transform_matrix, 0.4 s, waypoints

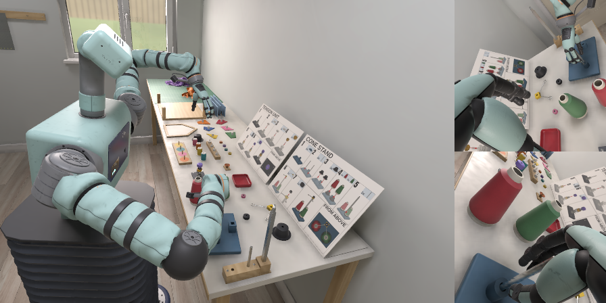R 409 35 84, 1 9 -100, 23 97 9, 22, tips 13 22 104, 20 57 105, 5 57 105. L 332 330 335, 0 0 -100, -70 72 0, 81, tips 13 10 103, 18 -89 104, 3 -90 105. Base. Camera 377 -724 701, 7 89 -46, 100 -3 8
right matrix: -0.974 0.228 0.007 0.409 0.228 0.970 0.091 0.035 0.014 0.090 -0.996 0.084; gripper: 0.022; thumb: 0.013 0.022 0.104; index: 0.020 0.057 0.105; middle: 0.005 0.057 0.105
left matrix: -0.716 -0.698 -0.001 0.332 -0.698 0.716 0.003 0.330 -0.001 0.003 -1.000 0.335; gripper: 0.081; thumb: 0.013 0.010 0.103; index: 0.018 -0.089 0.104; middle: 0.003 -0.090 0.105
base: 0.000 0.000 0.000

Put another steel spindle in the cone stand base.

right matrix: -0.977 0.211 0.006 0.414 0.211 0.973 0.090 0.026 0.013 0.089 -0.996 0.143; gripper: 0.023; thumb: 0.013 0.022 0.105; middle: 0.005 0.057 0.106
left matrix: -0.716 -0.698 -0.002 0.332 -0.698 0.716 0.004 0.330 -0.002 0.004 -1.000 0.335
